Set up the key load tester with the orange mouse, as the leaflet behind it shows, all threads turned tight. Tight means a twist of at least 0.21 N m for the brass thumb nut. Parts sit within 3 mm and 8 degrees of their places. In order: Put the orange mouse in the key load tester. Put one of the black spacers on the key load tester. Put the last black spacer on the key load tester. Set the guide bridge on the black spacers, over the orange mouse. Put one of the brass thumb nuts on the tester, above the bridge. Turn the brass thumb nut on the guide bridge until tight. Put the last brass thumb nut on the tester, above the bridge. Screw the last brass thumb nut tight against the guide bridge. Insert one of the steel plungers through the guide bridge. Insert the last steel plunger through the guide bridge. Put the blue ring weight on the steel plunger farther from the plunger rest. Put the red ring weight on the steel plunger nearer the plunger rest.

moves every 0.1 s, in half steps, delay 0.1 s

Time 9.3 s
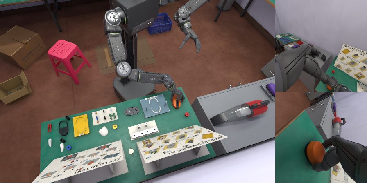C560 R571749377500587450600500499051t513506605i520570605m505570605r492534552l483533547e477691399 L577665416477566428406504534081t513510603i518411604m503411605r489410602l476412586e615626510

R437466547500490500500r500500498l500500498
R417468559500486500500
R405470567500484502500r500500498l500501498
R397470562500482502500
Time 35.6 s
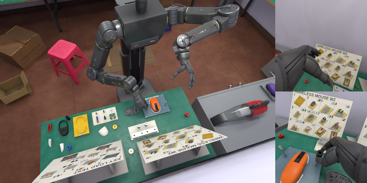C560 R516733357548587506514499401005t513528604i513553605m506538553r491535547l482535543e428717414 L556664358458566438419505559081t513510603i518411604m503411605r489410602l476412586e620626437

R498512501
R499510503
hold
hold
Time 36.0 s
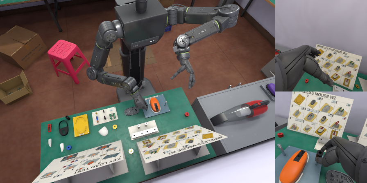C560 R516735358548587507514500401005t513528604i513553605m506538553r491535547l482535543e428717415 L556664358458566438419505559081t513510603i518411604m503411605r489410602l476412586e620626437

R500498500
hold
hold
R499520503
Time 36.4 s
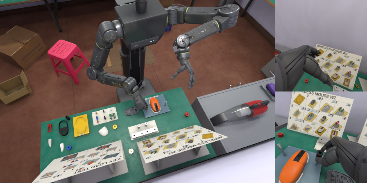C560 R516735357548587507514500401005t513527604i513553605m506538553r491535547l482535543e428717415 L556664358458566438419505559081t513510603i518411604m503411605r489410602l476412586e620626437

R499540503
R499552503
R499548503
R499536503
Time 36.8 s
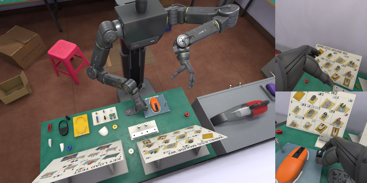C560 R516743357548587507514499401005t513527604i513553605m506538553r491535547l482535543e428718418 L556664358458566438419505559081t513510603i518411604m503411605r489410602l476412586e620626437

R499522503
R501512502
Rt501515495i503484494r500501500l500501500
R498504501
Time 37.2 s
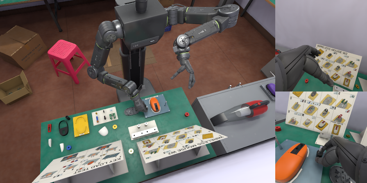C560 R517747357548587506514499401005t513527604i513553605m506538553r491536547l482535543e428719419 L556664358458566438419505559081t513510603i518411604m503411605r489410602l476412586e620626437

hold
R499500503
R501498502
hold
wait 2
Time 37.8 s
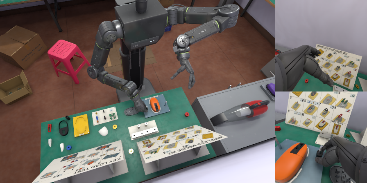C560 R516747357548587506514499401006t513527604i514553605m506538553r491536547l481536543e428719419 L556664358458566438419505559081t513510603i518411604m503411605r489410602l476412586e620626437

R499496503t501508498i501492498
Rt501500500i500499500
Rt500499500i500501500
Rt500499500i500501500
Rt499498500i500502500
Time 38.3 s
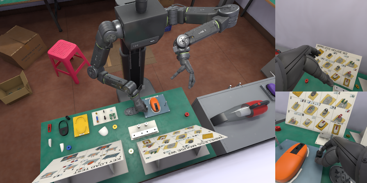C560 R516747357548587506514499401009t514525604i514555605m506538553r491536547l481536543e428719419 L556664358458566438419505559081t513510603i518411604m503411605r489410602l476412586e620626437

Rt500498500i500503500
Rt500490500i500509500m500499503r500498502l501498502
Rt500490500m500500505r500499503l500499502
Rt499492500i499506500m500500505r500498506l500499503
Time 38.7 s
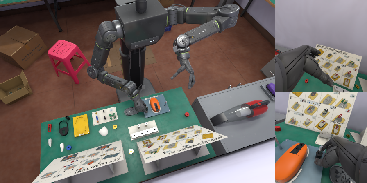C560 R516747357548587506514499401019t513518604i513562605m506537555r492535549l482534544e428719419 L556664358458566438419505559081t513510603i518411604m503411605r489410602l476412586e620626437

Rm500500505r500500504l500499502
R496490501m500499504r500500502l501498503
R485472500m500499504r500500502l501499503e481488487
R468456498500502500500l501499502
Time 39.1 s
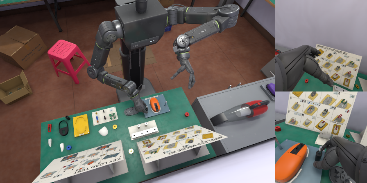C560 R516745357548587506514499401024t513514604i513564605m506537561r492534553l482533548e427718418 L556664358458566438419505559081t513510603i518411604m503411605r489410602l476412586e620626437

R446444496500506500500
R423448495500510500500r500500501l500500501
R400466496500518500500r500500501
R383486495501524502500
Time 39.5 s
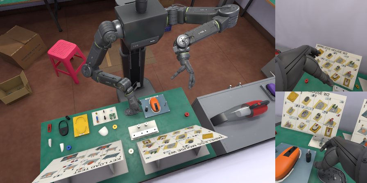C560 R500736356549587503506500400024t513514604i513564605m506536562r492534555l482532549e416712419 L556664358458566438420504559081t513510603i518411604m503411605r489410602l476412586e620626437

R377498495501528502500l500500501
R374502493501530504500
R374504493499530504500
R372504494499530504500e445444557
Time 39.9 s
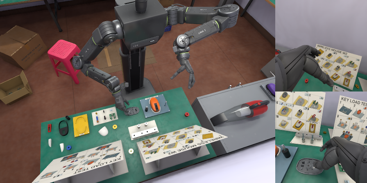C560 R480736354548588495490500401024t513514604i513564605m506536562r492534555l482532550e403703429 L556664358458566438420505559081t513510603i518411604m503411605r489410602l476412586e620626437

R372502494499530504500
R372502494501530504500
R372504494501530504500
R370504495499530504500
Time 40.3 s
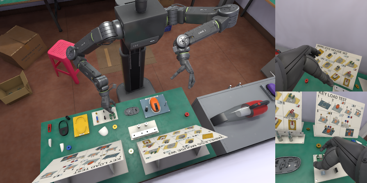C560 R456737353545589488472501404024t513514604i513564605m506536562r492534555l482532550e396693440 L556664358458566438420505559081t513510603i518411604m503411605r489410602l476412586e620626437

R370502495499530504500
R370502495501532504500e489472545
R372504494501532504500e491474537
R372504494501532504500e500488534
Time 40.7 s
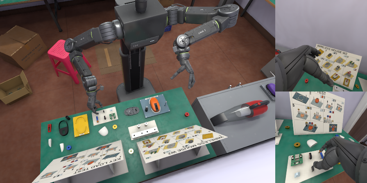C560 R430737351539589479453500412024t513514604i513564605m506536562r492534555l482532550e393688448 L556664358458566438420505559081t513510603i518411604m503411605r489410602l476412586e620626437

R370504495501530504500e510506532
R371502497501530504500e515516529
R371502497501530504500e519524519
R373502496501532504500
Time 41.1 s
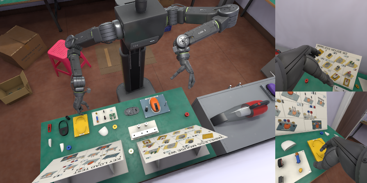C560 R406737349534590473437500422024t513514604i513564605m506536562r492534555l482532550e395689453 L556664358458566438420505559081t513510603i518411604m503411605r489410602l476412586e620626437

R370504495501532504500
R375504495501530504500
R384504497501528502500
R405502498501524502500
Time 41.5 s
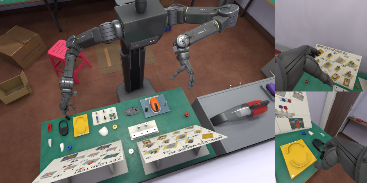C560 R384738347528591469425501434024t513514604i513564605m506536562r492534555l482532550e395689452 L556664358458566438420505559081t513510603i518411604m503411605r489410602l476412586e620626437

R441500500
R475500501
hold
hold
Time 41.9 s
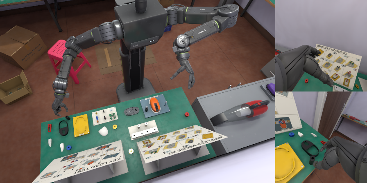C560 R379738347526591468422500438024t513514604i513564605m506536562r492534555l482532550e395689451 L556664358458566438419505559081t513510603i518411604m503411605r489410602l476412586e620626437

hold
hold
R505522496501500502500e501506491
R512544490e507518481
R515552487e512524477
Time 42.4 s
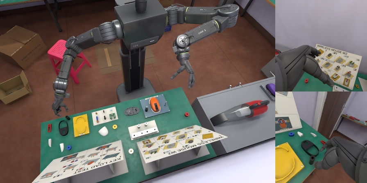C560 R380742346525591468422500438024t513514604i513564605m506536562r492534555l482532550e395691449 L556664358458566438419505559081t513510603i518411604m503411605r489410602l476412586e620626437

R513544488e512524479
R510530493e510518486
R508518498e505512490
R504508499500502500500
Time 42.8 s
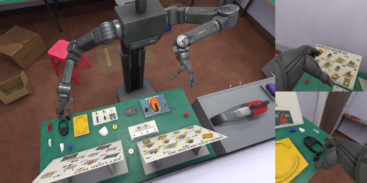C560 R382749344525591468422500438024t513514604i513564605m506536562r492534555l482532550e397694447 L556664358458566438419505559081t513510603i518411604m503411605r489410602l476412586e620626437

R503504501
R503502501
hold
hold
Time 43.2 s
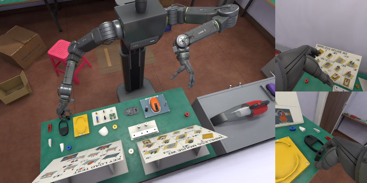C560 R382750344525591468421500438024t513514604i513564605m506536562r492534555l482532550e397695446 L556664358458566438419505559081t513510603i518411604m503411605r489410602l476412586e620626437

hold
hold
hold
R503496501
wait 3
R501498504t500503500i500498500
Rt500505500i500495500
Rt500505500
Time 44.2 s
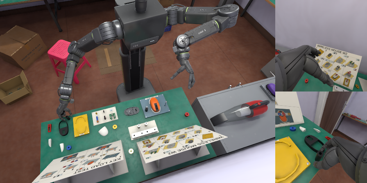C560 R382750344525591468421500438019t513517604i513561605m506536562r492534555l482532550e398695446 L556664358458566438419505559081t513510603i518411604m503411605r489410602l476412586e620626437

Rt500505500i500496500
Rt500504500i500496500
Rt500504500i500496500
Rt500504500i500496500
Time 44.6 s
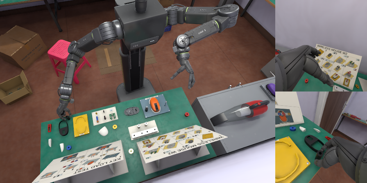C560 R382750344525591468421500438013t513521605i513557605m506536562r492534555l482532550e398695446 L556664358458566438419505559081t513510603i518411604m503411605r489410602l476412586e620626437

Rt500504500i500496500
Rt500504500i500496500
Rt500504500i500495500
Rt500501500i500498500
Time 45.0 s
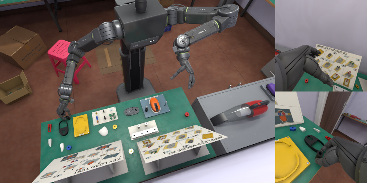C560 R382750344525591468421500438008t513525605i513554606m506536562r492534555l482532550e398695446 L556664358458566438419505559081t513510603i518411604m503411605r489410602l476412586e620626437

Rt500507498i501493498m500500499
Rt501514495i502487495m500500497r500500498l501501498
Rt502518493i503483493
R501494502i503484494m500500497r500500498
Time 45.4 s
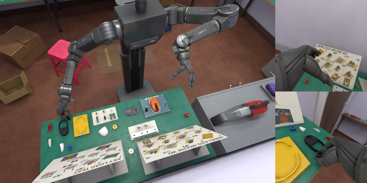C560 R382750344525591468421500438005t513526604i513552605m506537560r492534553l483533548e398695446 L556664358458566438419505559081t513510603i518411604m503411605r489410602l476412586e620626437

R501478502500498500500t502518494i503483494m500500497r500500498l500500498
R501456502500496500500r500500498
R505432503500490500500m500500497r500500498l500500498
R516418503500482500500e478462511
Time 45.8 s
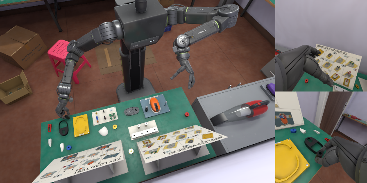C560 R383741344526591469424500435005t513527604i513552605m506537556r492534551l482533546e395692447 L556664358458566438419505559081t513510603i518411604m503411605r489410602l476412586e620626437

R550428507500474500500m500500497r500500498l500501498e491478518
R588448512500468500500e500492519
R612468517500466500500e502496518
R623476518500466500500m500501498r500501498l500501498
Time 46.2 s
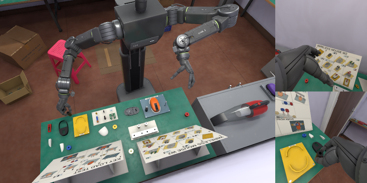C560 R396733345531592474436500424005t513527604i513552605m506537554r492534550l482534545e394689451 L556664358458566438419505559081t513510603i518411604m503411605r489410602l476412586e620626437

R626482519500466500500
R626484519499468498500
R626486519499468498500
R627484519499468498500t502517494r500501499e495498483
